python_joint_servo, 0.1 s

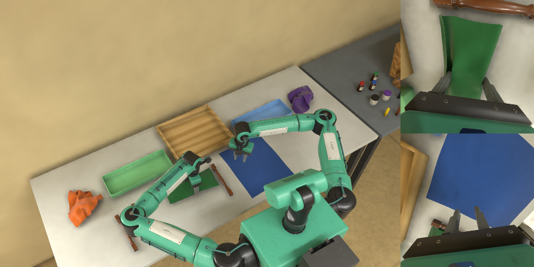R joints 95 33 -94 104 -86 88 -60, 560 -110 73, 0 -1 -100, -76 -65 1, 35. L joints 85 39 -90 106 85 -88 -28, 563 154 18, 1 0 -100, -100 8 -1, 74. Torso joints 558. Base. Camera -327 536 1566, 58 -28 -77, -46 -89 -2
right.servo_j([1.664, 0.574, -1.648, 1.813, -1.505, 1.535, -1.048])
right.gripper.move(0.035)
left.servo_j([1.492, 0.680, -1.573, 1.844, 1.490, -1.530, -0.489])
left.gripper.move(0.074)
torso.move(0.558)
base.move(0.000, 0.000, 0.000)

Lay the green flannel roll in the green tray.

left.servo_j([1.501, 0.680, -1.565, 1.844, 1.505, -1.545, -0.490])
left.gripper.move(0.064)
